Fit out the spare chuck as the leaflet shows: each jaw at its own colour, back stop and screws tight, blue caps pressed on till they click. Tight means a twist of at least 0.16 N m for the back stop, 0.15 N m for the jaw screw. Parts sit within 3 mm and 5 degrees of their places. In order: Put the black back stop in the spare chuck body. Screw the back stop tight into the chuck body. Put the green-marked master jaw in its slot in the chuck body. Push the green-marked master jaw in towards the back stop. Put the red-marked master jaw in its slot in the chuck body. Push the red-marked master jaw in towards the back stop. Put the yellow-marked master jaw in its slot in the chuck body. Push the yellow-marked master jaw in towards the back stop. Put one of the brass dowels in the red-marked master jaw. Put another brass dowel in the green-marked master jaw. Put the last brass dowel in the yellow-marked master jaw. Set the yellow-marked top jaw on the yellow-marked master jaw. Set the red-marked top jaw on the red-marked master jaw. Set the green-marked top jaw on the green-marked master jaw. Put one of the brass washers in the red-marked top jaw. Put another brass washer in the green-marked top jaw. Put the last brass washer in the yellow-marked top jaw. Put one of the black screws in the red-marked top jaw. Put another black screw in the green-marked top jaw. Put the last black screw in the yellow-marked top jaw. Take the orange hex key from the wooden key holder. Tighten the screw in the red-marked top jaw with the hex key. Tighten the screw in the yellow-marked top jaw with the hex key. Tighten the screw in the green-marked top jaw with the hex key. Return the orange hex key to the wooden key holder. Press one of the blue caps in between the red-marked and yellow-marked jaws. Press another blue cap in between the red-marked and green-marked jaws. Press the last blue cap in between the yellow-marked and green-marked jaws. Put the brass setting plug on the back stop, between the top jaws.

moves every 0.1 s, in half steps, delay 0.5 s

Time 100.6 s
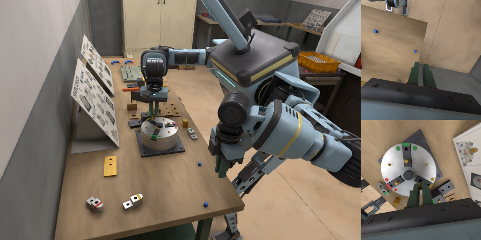C532 R480636472500600500400500503009e480594547 L537622374500600500528500404012e609588355

R500520502
hold
hold
R500500500
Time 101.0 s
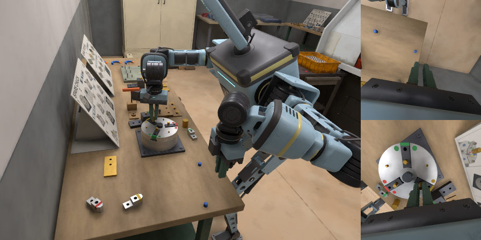C532 R480639471500600500400500503009e480595547 L537622374500600500528500404012e609588355

hold
R500500500500500500513
hold
hold
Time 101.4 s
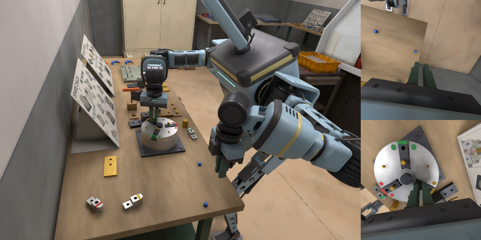C532 R480642472500600500400500503009e480597548 L537622374500600500528500404012e609588355

hold
hold
hold
R500482500 L482508501500498500534
R499462506 L458516501500494500500
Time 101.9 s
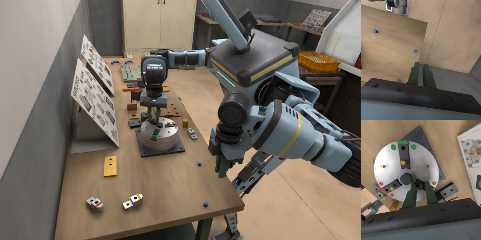C532 R480643472500600500400500503022e480597548 L537622374500600500528500404012e609588355

R498456533e495470531 L434522504500492500500
R495462564 L418528506500490500500
R494470590 L408532508500488500500
R494480605 L404534507498488500500e414492507
R493486609 L403534505498488502500e413490511
R493488611502500500500 L403534505500486502500
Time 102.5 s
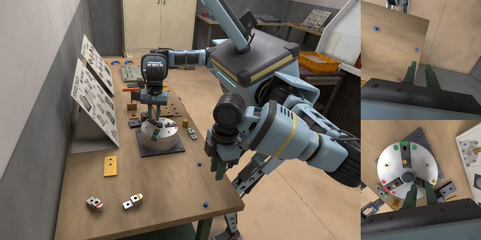C532 R481638472500600500400500503022e480595548 L533624374500600500530500405032e605588355

R493490611 L403534505500486502500
R493488611 L401534505498488502500
R493490611 L401536505498488500500
R493490611e546494600 L404540507500488500500
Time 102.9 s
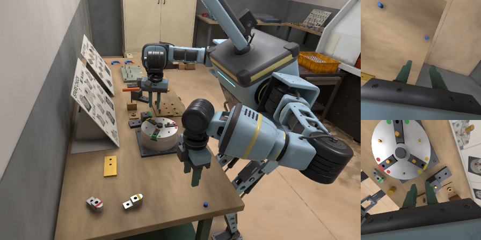C532 R480632487500600499400500503022e480592565 L516630375501600500537500407046e587586356

R493488611e554492596 L416548505500488502500
R493488611e561494593 L432556504498490502500
R495488611 L456552502498494502500
R493490611 L480544500
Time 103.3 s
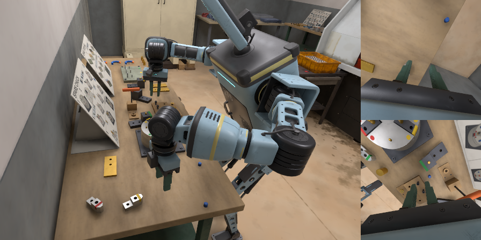C532 R478629513500600500400500503022e485593588 L493638377500600500546500411046e568587361

R493488611 L495524497
R493488609 L500508500
R494488607502500500500
R495490600
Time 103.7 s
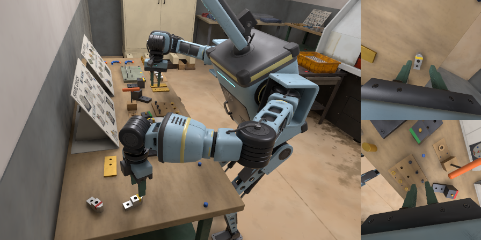C532 R477627537500600500400500503022e496592609 L475648378501600500554500416046e551590370

R496492580
R496494558
R497496529
hold
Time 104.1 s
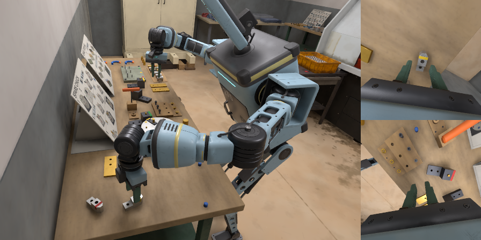C532 R476624561500600499400500503022e512591625 L472654378500600500554500416046e549593372

hold
hold
hold
hold
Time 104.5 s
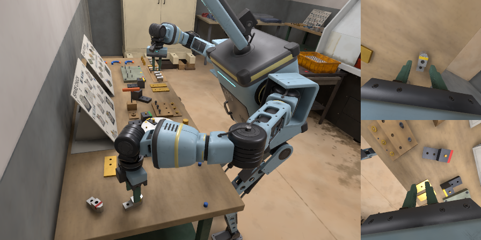C532 R475623577500600500400500503022e524591633 L472654378500600500554500416046e549593371

L502516498500498500500
R500500500 L503534495
L503538495
L502528498
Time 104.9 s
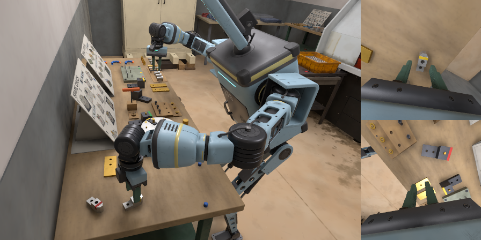C532 R475622580500600500400500503022e525591633 L472654378500600500554500416046e549593371

L500516500
hold
hold
L500500500500500500474
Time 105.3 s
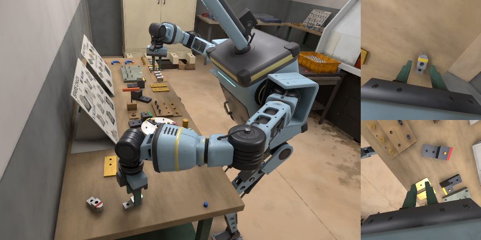C532 R475623580500600500400500503022e525591633 L473658378500600500555500417046e549595371

hold
hold
hold
hold
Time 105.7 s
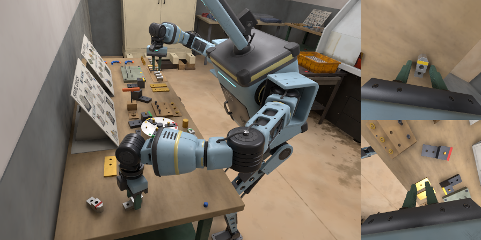C532 R475622580500600500400500503022e525591633 L473661378500600500555500417046e549597372

L500500500500500500495
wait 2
L500476500
L501450504
L500420514500506500500
L501408530500512500500e500454500
L502414557500522500500e497454505
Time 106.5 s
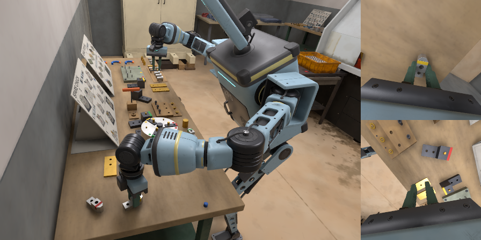C532 R475622580500600500400500503022e525591633 L473661378500600500555500417024e549597372

L506434582500534500500
L506458601500542500500
L507476606500544498500
L505484609502544500500
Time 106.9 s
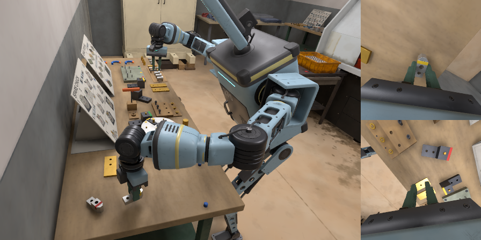C532 R475622580500600500400500503022e525591633 L473655378500600500555500416024e550593371

L507486610502544500500
L507486610500546500500
L507486610500546500500
L507486610502544500500e463486541
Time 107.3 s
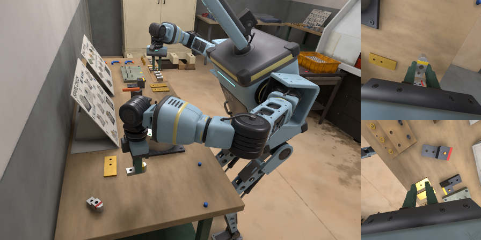C532 R475622580500600500400500503022e525591633 L474638392499600499537500407024e548585373

L507486610502544500500e460486548
L507486610500546500500e459486554
L508488612500546500500
L506488613500544500500
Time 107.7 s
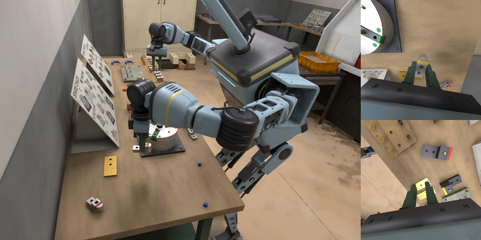C532 R475622580500600500400500503022e525591633 L475635419500600499500499400024e541584378

L507490608502544500500
L505494599502542500500
L504504582500534500500
L503514550500520500500
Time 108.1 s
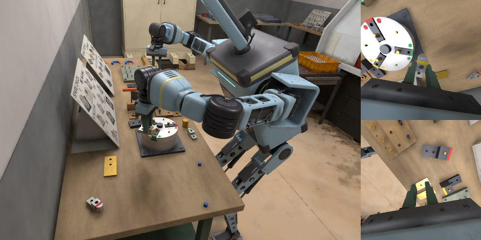C532 R475622580500600500400500503022e525591633 L477632442500600499466499406024e533581389

L501520518
L500516500
hold
hold
